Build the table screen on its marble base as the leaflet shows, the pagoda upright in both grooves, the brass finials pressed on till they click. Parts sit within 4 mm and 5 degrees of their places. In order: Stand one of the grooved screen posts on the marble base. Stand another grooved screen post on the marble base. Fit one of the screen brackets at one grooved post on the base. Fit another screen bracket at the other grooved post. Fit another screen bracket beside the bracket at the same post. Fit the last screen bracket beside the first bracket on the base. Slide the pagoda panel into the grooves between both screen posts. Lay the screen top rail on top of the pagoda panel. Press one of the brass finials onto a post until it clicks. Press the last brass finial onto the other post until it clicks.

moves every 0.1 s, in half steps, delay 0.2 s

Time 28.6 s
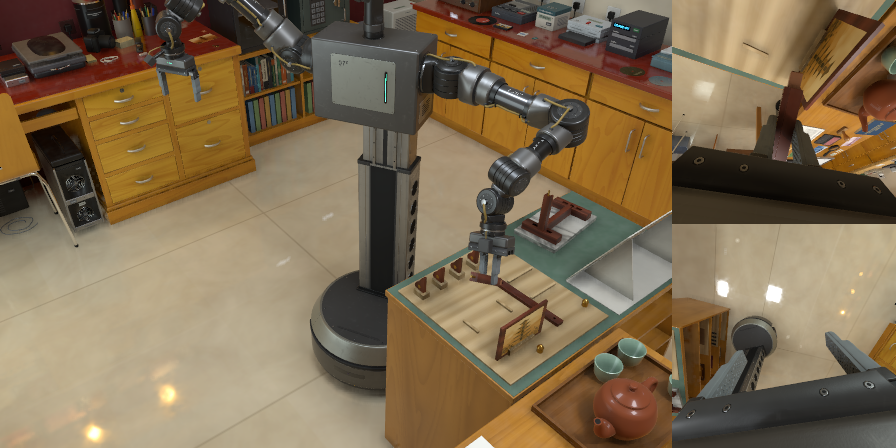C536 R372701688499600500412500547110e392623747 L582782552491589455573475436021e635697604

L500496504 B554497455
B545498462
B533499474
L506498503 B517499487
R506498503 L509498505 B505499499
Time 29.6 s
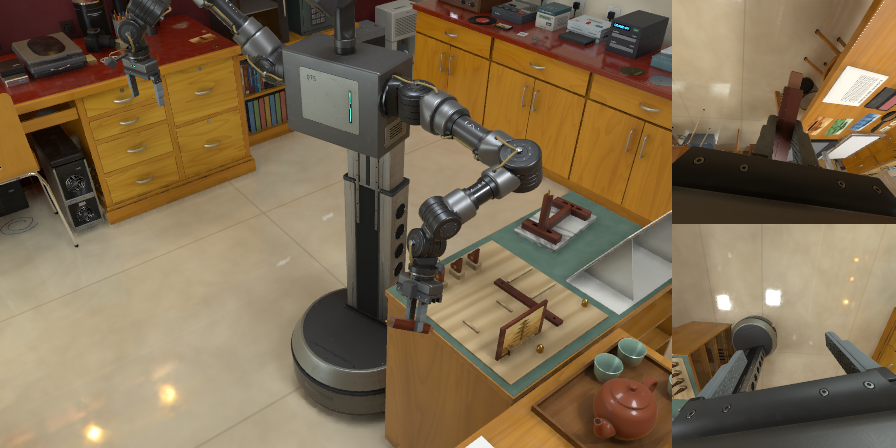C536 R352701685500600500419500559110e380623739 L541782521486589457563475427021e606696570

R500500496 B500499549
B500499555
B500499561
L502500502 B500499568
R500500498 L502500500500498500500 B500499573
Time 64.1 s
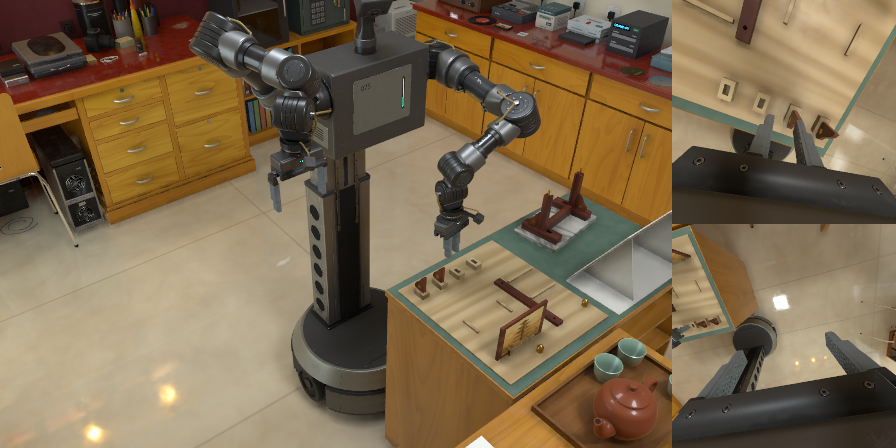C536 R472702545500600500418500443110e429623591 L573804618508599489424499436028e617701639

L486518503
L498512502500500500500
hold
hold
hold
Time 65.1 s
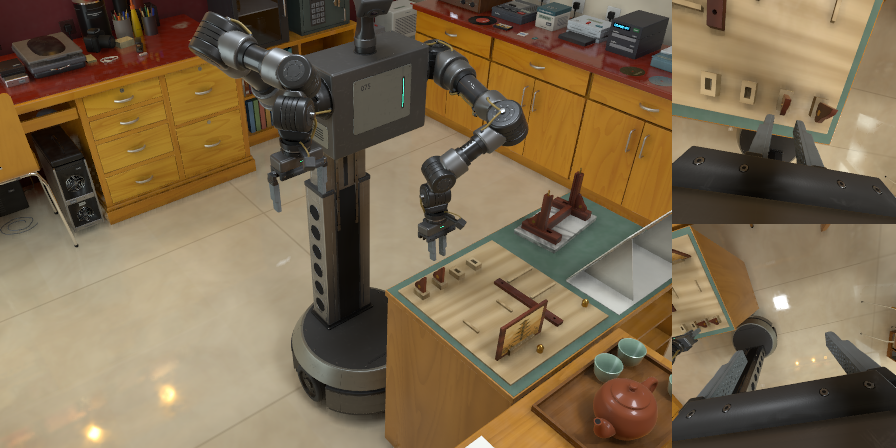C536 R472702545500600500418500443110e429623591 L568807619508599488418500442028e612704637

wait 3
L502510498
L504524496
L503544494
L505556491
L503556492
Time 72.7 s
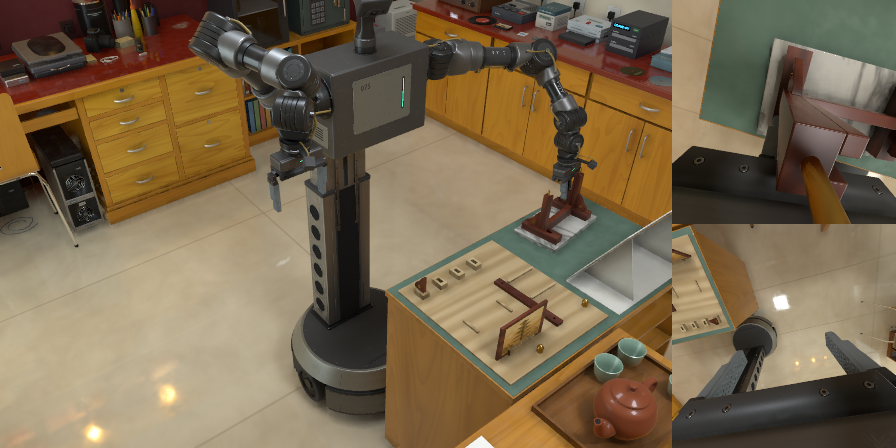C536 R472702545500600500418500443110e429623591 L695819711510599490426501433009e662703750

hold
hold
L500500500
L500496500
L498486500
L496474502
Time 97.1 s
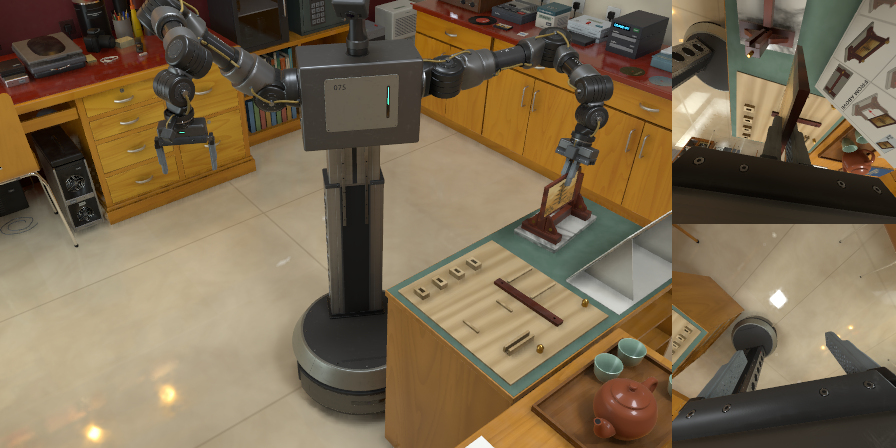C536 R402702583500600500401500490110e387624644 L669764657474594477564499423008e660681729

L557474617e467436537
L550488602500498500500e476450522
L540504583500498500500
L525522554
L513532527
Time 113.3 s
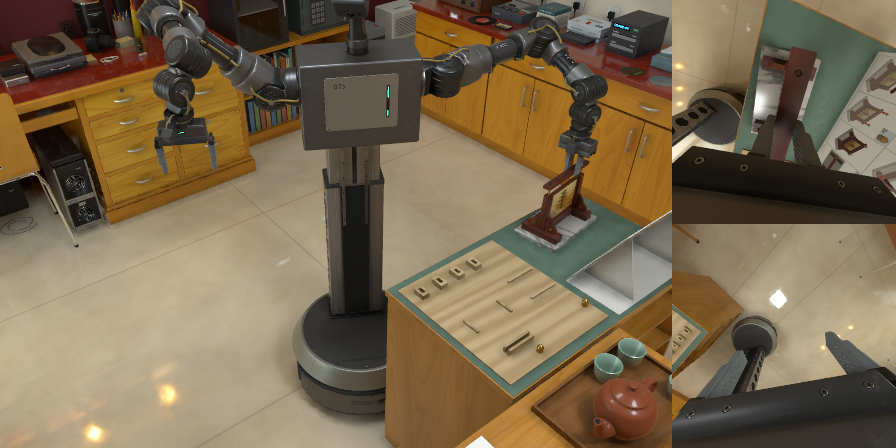C536 R402702583500600500401500490110e386623644 L688782694500600500567500425025e657681736

L500510500
L500510500
L500512500
L500512500
L498512500
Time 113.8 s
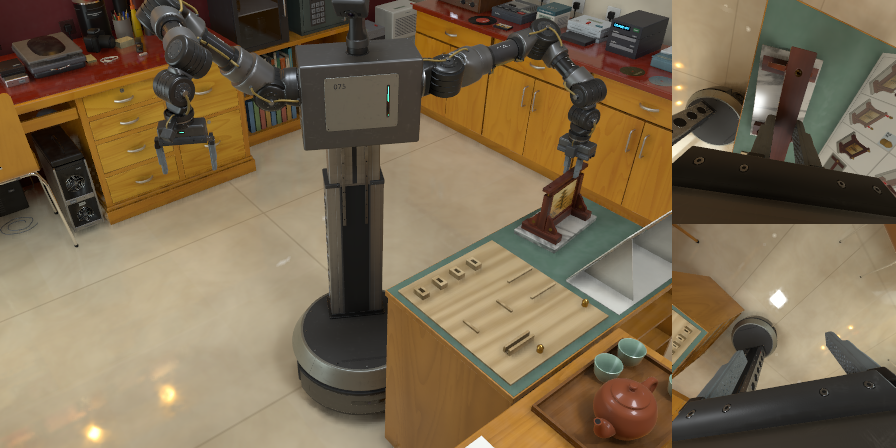C536 R402702583500600500401500490110e386623644 L688785694500600500567500426025e657682735

L500510500
L500510500
L500512500
L500512500
L500510500
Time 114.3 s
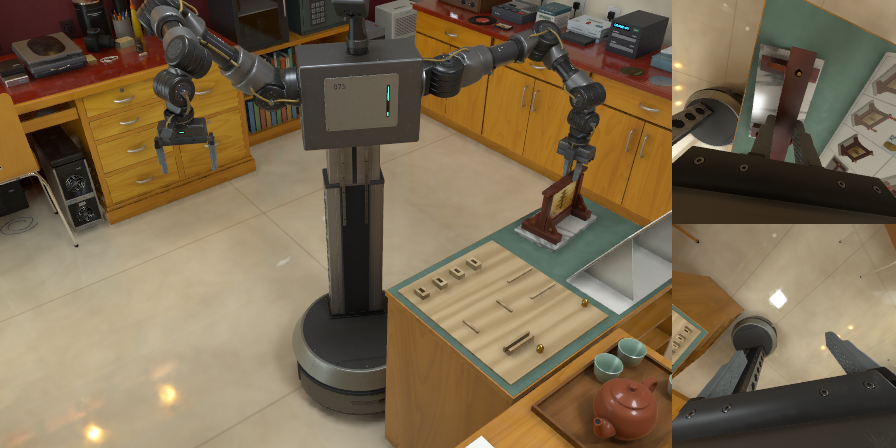C536 R402702583500600500401500490110e386623644 L688788694500600500567500426025e658684734

L498508500
hold
hold
hold
L502502500
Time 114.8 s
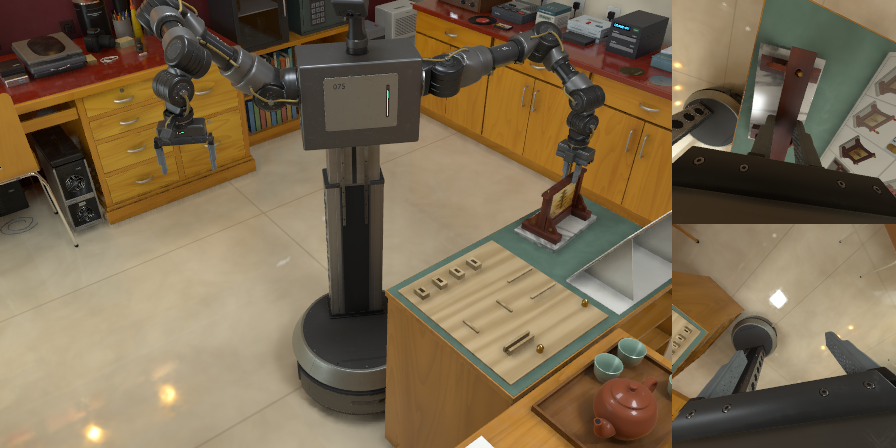C536 R402702583500600500401500490110e386623644 L688790694500600500567500426025e658684734

hold
hold
hold
L500500500
hold
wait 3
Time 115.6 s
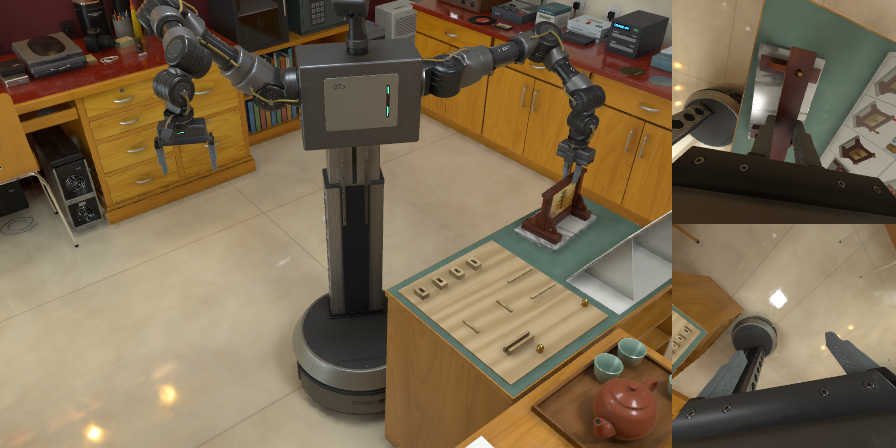C536 R402702583500600500401500490110e386623644 L688790694500600500567500426025e658684734

L500500500500500500519
hold
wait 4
L500496500
L498488500
L496474496
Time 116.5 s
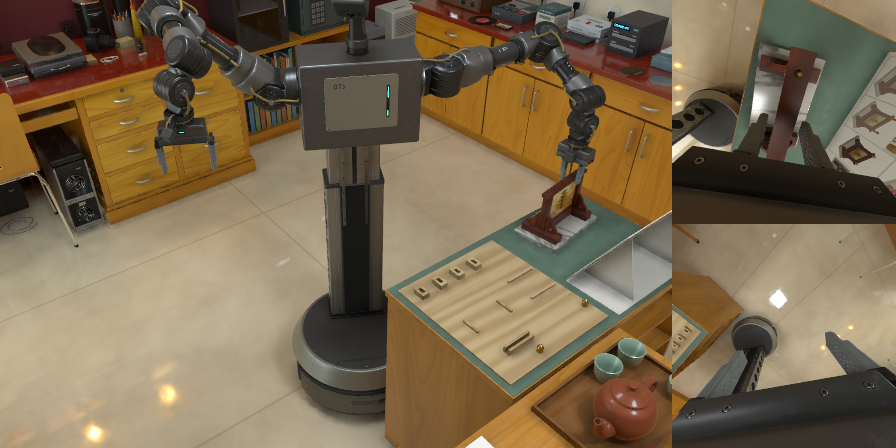C536 R402702583500600500401500490110e386623644 L688790694500600500567500426044e658684734

L493458485500498500500
L484454463498492500500
L471464430496486498500
L458482399494482499494
L450498380492480501500e528524451
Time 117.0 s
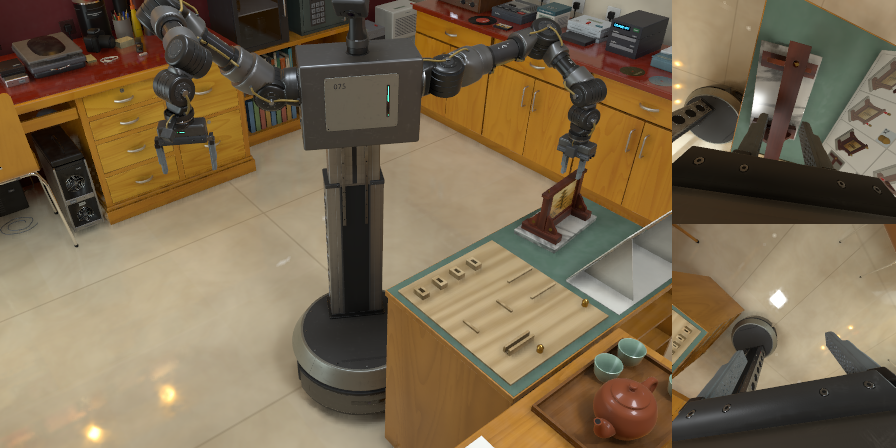C536 R402702583500600500401500490110e386623644 L686781689500600499570499428044e658681734

L448510372490478501500e532532433
L450520370490478501500e533534423
L448528372490476503500
L446532375490476503500
L446534373490478503500
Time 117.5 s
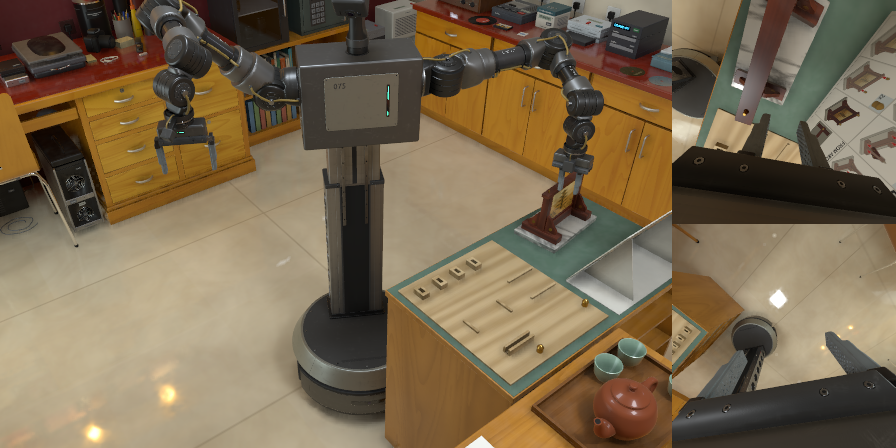C536 R402702583500600500401500490110e387624644 L673783659501600492582494443038e666688716

L448536374490478503500
L448536372490478503500
L448536374490478503500
L448536374490478503500e494526376
L448534372490476503500e486522377
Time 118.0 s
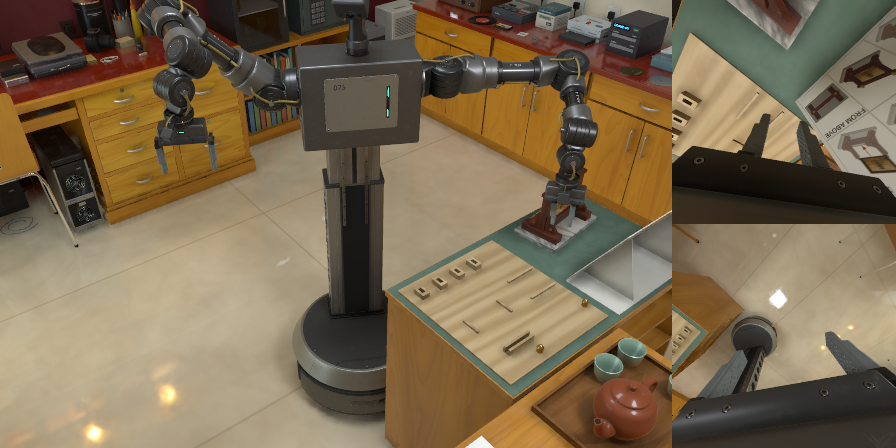C536 R402702583500600500401500490110e387624644 L660792626501599484592493461038e670695687

L450532374490478503500
L446536377490478503500
L446536375490478505500
L448536374490478505500
L448534372488478505500
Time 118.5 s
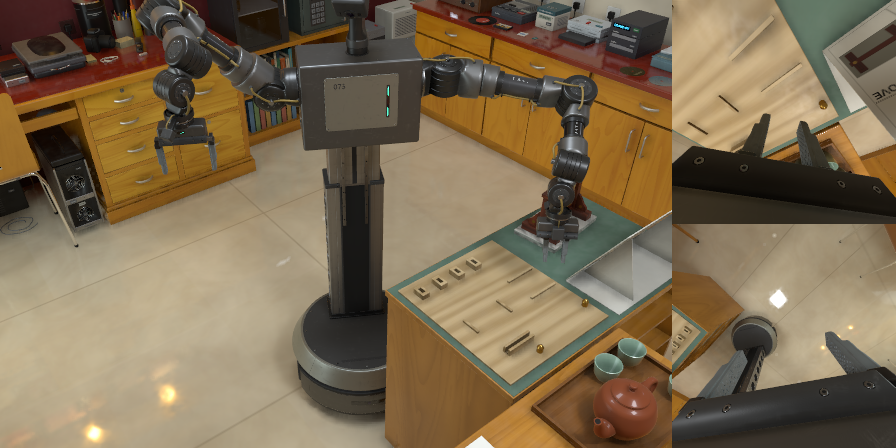C536 R402702583500600500401500490110e386623644 L647801594502597477598493481038e664703657

L448534374488478505500
L450534378490478505500e431538404
L453540382490480505500e423538407
L460542395490484505500
L471546426494488503500
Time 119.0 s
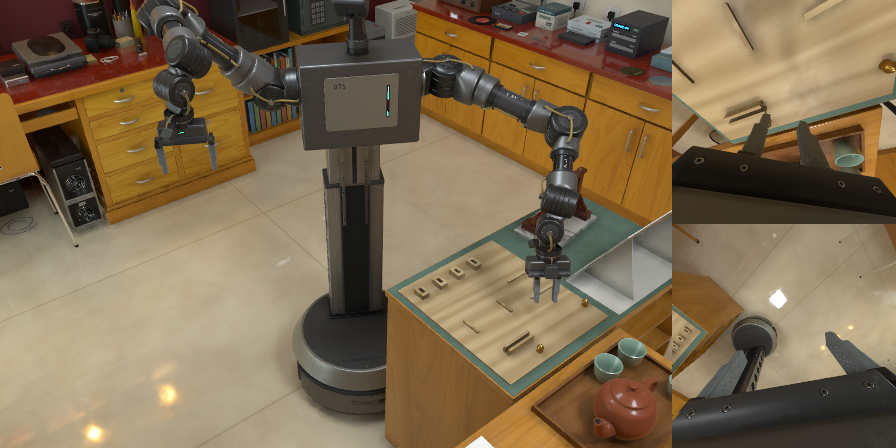C536 R402702583500600500401500490110e386623644 L634811562502595470600498501038e647714631

L484542453496492500500
L496532478
L503520494
L502508500498500500500
hold
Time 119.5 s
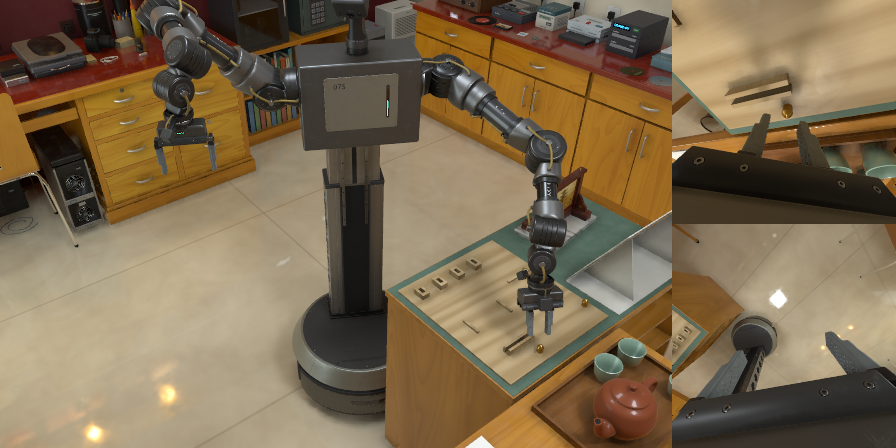C536 R402702582500600500401500490110e386623644 L628821548503594466600500508038e635722622

hold
hold
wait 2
L504510496
L505524489
L504540484
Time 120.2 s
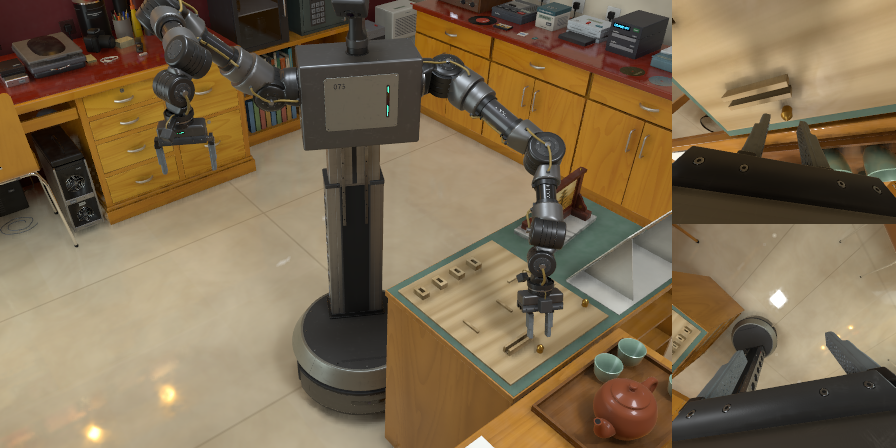C536 R402702583500600500401500490110e386623644 L628821547503594466600500509038e635722622

L504546482
L504538484
L503524492
L502508496
hold
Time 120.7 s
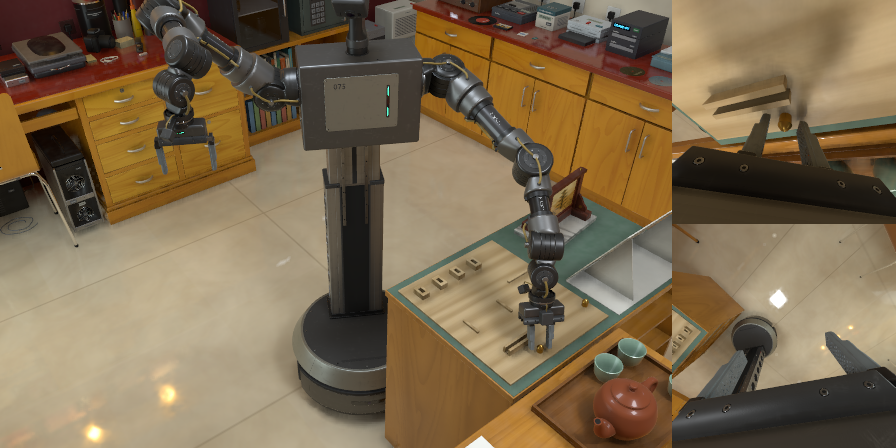C536 R402702582500600500401500490110e386623644 L629830543503594466600500509038e625729618

L500500500
L500500500500500500462
hold
hold
hold
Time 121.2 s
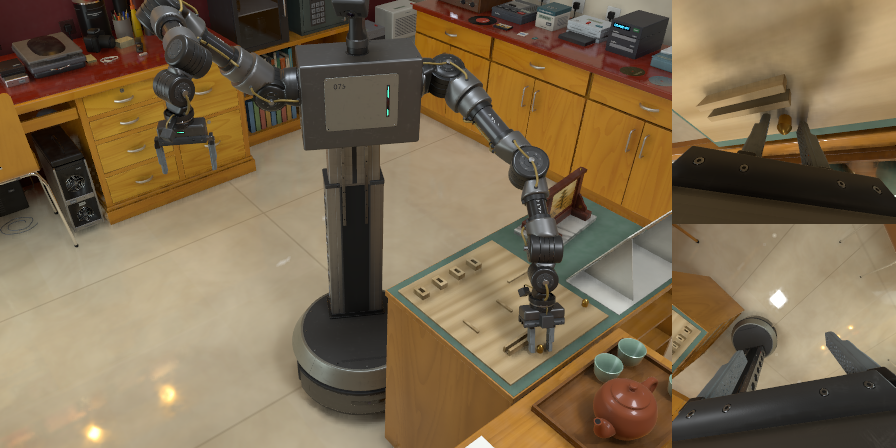C536 R402702583500600500401500490110e386623644 L630831543503594466600500508030e625730618

hold
hold
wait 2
L500488500
L500474504
L507454515
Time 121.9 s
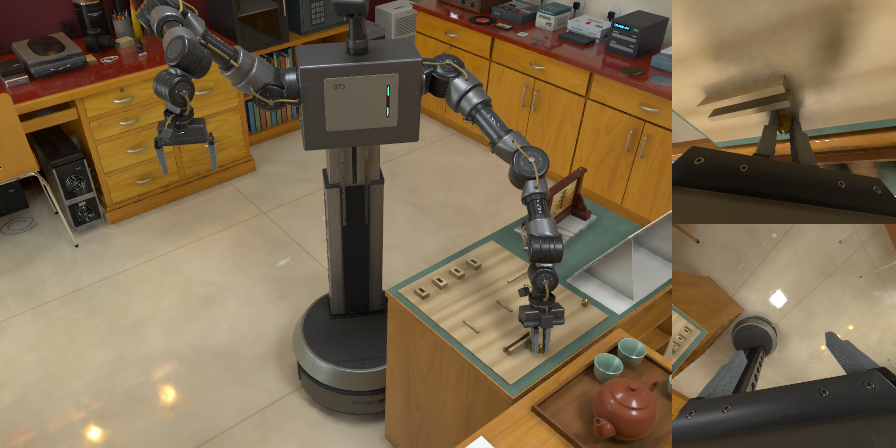C536 R402702583500600500401500490110e386623644 L629831543503594466600500508018e626729618

L515440535500498500500
L532438565500494500500e592446558
L543446596502492502500e598450577
L551456616502490502500e598454599
L556460623500488502500e588460606
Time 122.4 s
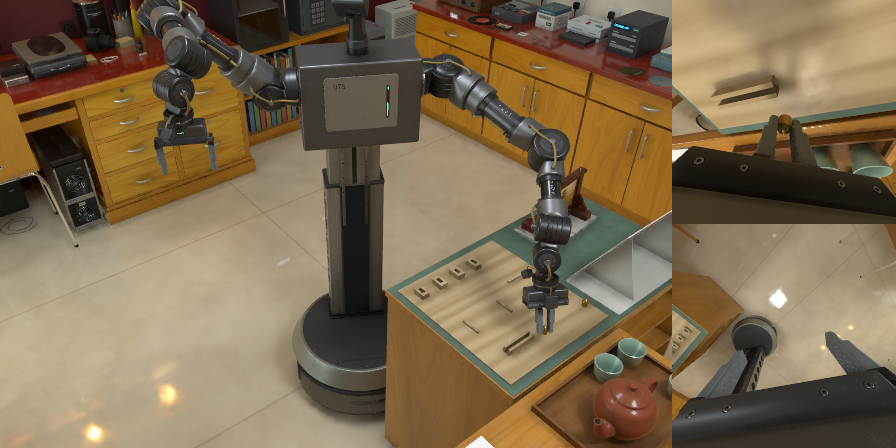C536 R402702582500600500401500490110e386623644 L635818556505594466599499512018e644718630

L556464627502488502500e577460609
L556464629502488502500e567458614
L556464629502488500500
L558466629500488500500
L556466629500488500500
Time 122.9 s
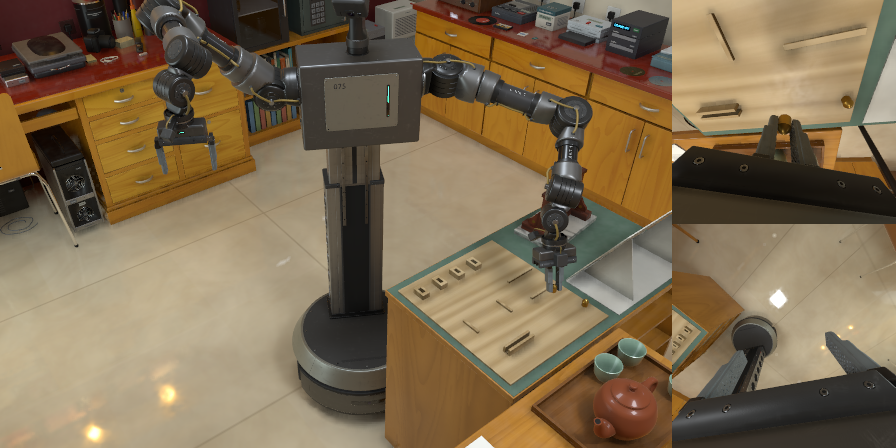C536 R402702583500600500401500490110e386623644 L649808587508594467597500522018e663708658

L558464629500488500500
L556464625502488502500
L556464627502488502500
L554464625500488500500
L556464627500488500500e494446623
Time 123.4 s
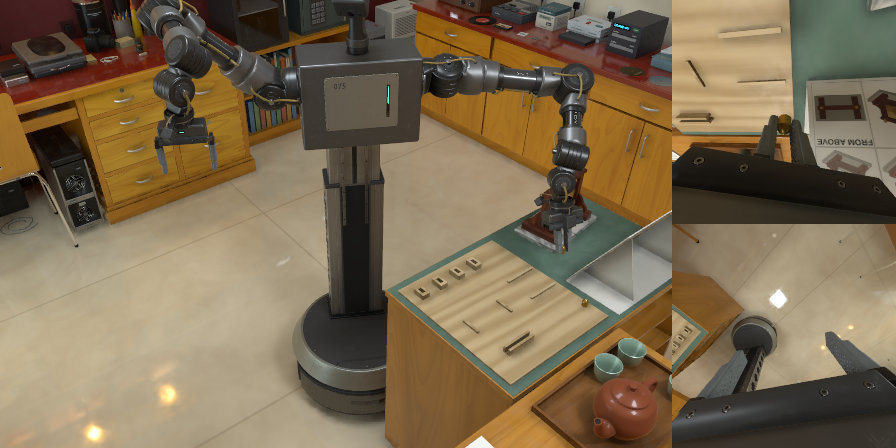C536 R402702583500600500401500490110e386623644 L663799619511594469595500532018e670696689

L554464625500490500500
L556464627500488500500
L556464627500488500500
L556464625500488500500e459450602
L556464625500488500500
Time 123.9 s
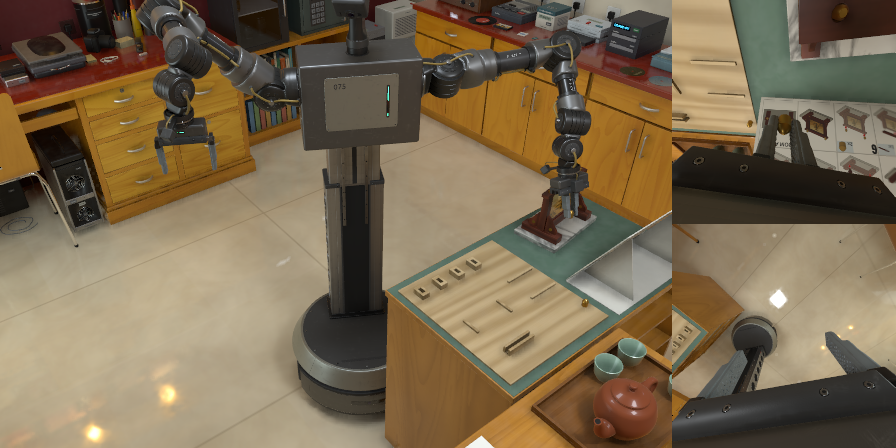C536 R402702583500600500401500490110e386623644 L677790652514594470591500542018e665682719

L556464623500488500500
L556466625500488500500
L556468625500488500500
L556472623500490500500
L551478616500490498500
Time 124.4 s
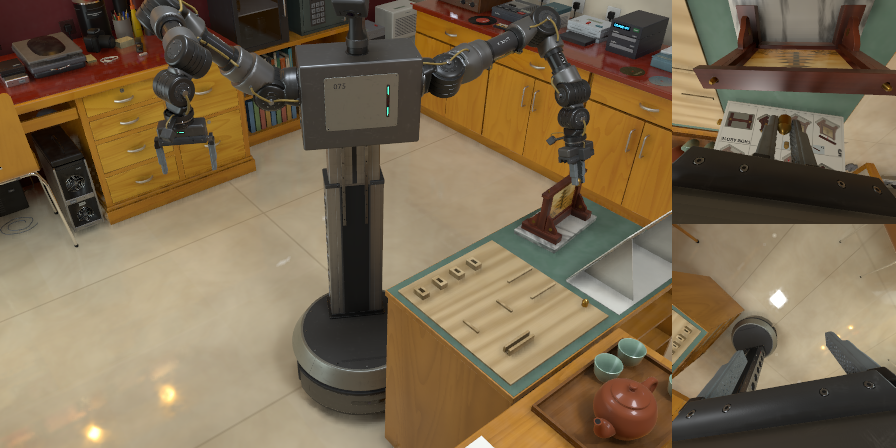C536 R402702583500600500401500490110e386623644 L691781684517594471586500551018e653670739

L541490593500490498500
L528500566
L517508535500496500500
L507512513
hold
